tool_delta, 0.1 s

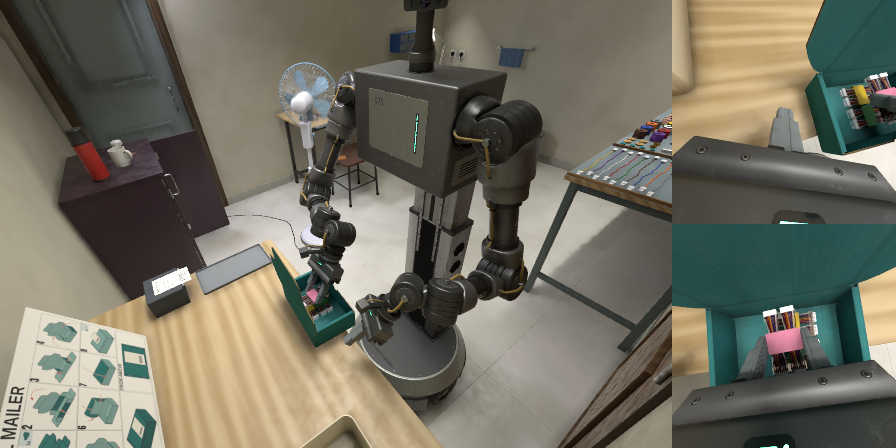R -123 708 603, -43 85 -31, -58 1 81, 45. L -21 700 440, -69 72 -11, -15 0 99, 0. Base. Camera 1584, -5 60 80, 100 8 0

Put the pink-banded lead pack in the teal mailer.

R487500525495496507497 L500500500500500500501 B500500500
